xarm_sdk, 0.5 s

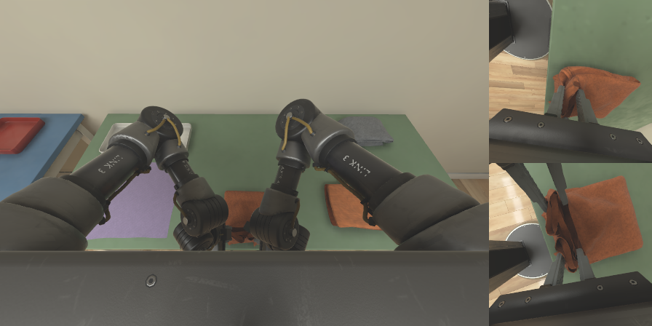R 240 -47 51, 23 30 -92, 97 -11 21, 24. L 245 57 50, 21 -32 -92, 98 3 21, 24. Base. Head 0 57. Camera 118 1 697, 54 0 -84, 0 -100 0
right.set_servo_cartesian([240.0, -47.0, 50.9, 167.2, -18.8, 87.5])
right.set_gripper_position(185)
left.set_servo_cartesian([244.7, 56.6, 50.3, 167.1, 18.7, 87.6])
left.set_gripper_position(183)
base.move(0.0, 0.0, 0.0)
head.move(0.0, 57.3)

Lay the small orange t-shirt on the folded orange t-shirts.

right.set_servo_cartesian([233.4, -56.8, 81.4, 182.2, -17.0, 87.5])
left.set_servo_cartesian([238.5, 65.9, 79.7, 182.1, 16.9, 87.6])
head.move(-0.2, 57.3)
